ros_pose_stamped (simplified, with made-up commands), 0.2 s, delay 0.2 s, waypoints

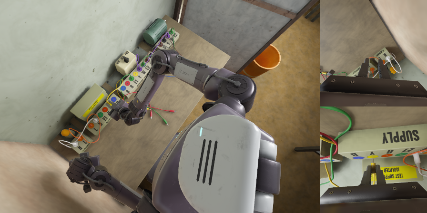R 538 -21 908, 86 1 -51, -1 100 0, 12. L 387 249 1050, 21 0 -98, 68 71 15, 24. Base. Camera 173 60 1939, 11 -23 -97, -80 -59 5
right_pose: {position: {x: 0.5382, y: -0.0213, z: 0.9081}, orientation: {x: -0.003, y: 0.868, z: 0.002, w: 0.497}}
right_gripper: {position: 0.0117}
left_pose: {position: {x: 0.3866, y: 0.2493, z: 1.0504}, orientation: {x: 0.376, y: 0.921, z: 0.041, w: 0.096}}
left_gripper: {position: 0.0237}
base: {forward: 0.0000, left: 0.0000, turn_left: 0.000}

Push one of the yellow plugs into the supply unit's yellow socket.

right_pose: {position: {x: 0.5379, y: -0.0219, z: 0.8959}, orientation: {x: -0.003, y: 0.868, z: 0.002, w: 0.496}}
right_gripper: {position: 0.0001}
left_pose: {position: {x: 0.3862, y: 0.2488, z: 1.0503}, orientation: {x: 0.376, y: 0.921, z: 0.043, w: 0.097}}
base: {forward: 0.0000, left: -0.0006, turn_left: 0.000}
